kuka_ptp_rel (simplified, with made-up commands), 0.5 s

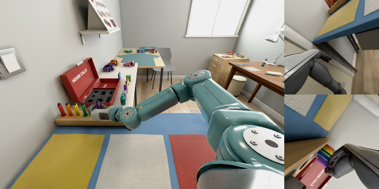R joints 95 64 -112 118 -27 -47 29, 618 -284 954, 89 -42 -15, 43 90 0, 14, tips 16 31 125, 21 59 125, 5 60 125. L joints -3 5 -36 143 -24 -98 25, 332 106 794, -3 0 -100, -100 0 3, 96, tips 15 12 123, 21 -106 124, 4 -106 125. Torso joints 238. Base. Head -50 32. Camera 155 -69 1314, 55 -65 -53, -77 -64 0

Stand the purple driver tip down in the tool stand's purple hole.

R: PTP_REL {A1 -2.07, A2 -0.62, A3 0.22, A4 -1.19, A5 -2.38, A6 -0.30, A7 1.56}
R: GRIP(0.3)
